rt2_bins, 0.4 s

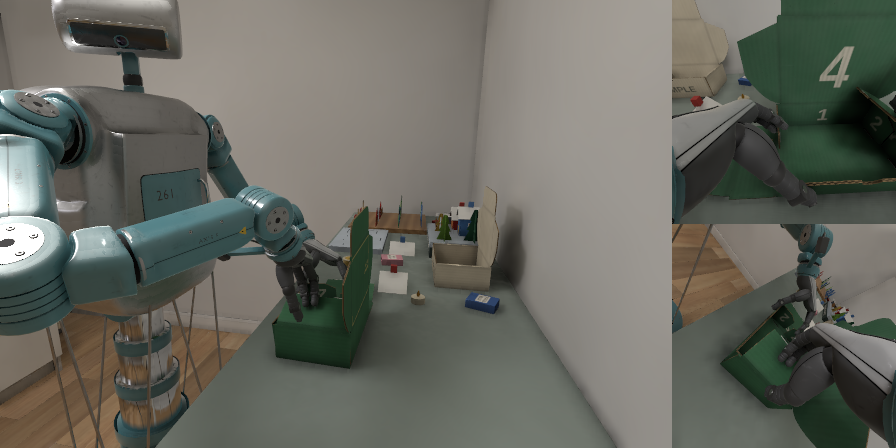R 439 -102 110, 21 -1 -98, 2 100 0, 43, tips 15 18 124, 21 75 125, 4 77 125. L 435 91 58, 13 -62 -77, -97 -25 4, 96, tips 15 16 121, 24 -92 126, 1 -103 125. Base. Camera 627 -704 412, -20 95 -23, 98 21 1

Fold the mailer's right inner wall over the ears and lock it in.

0 128 133 99 128 128 128 162 129 135 127 128 124 128 128 126 128 128 128 128 128 128 128 0 128 128 128 128 128 128 128 128 128 128 128 128
